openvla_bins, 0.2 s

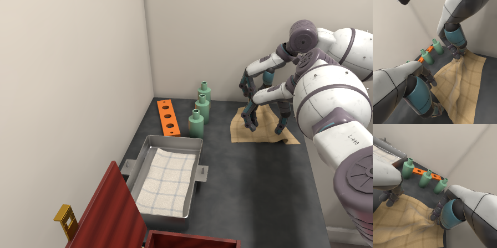R 248 -93 1096, 4 83 56, -94 -17 31, 0, tips 7 59 149, 26 60 154, 5 81 153. L 249 7 974, 4 82 57, 89 23 -40, 53, tips 21 -21 153, 30 -94 154, 6 -95 154. Base. Camera 622, -3 -82 -57

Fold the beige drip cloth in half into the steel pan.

128 128 128 128 128 128 0 128 128 128 128 128 128 128 128 128 135 134 139 128 120 122 115 128 128 128 128 128 128 128 128 128 128 128 128
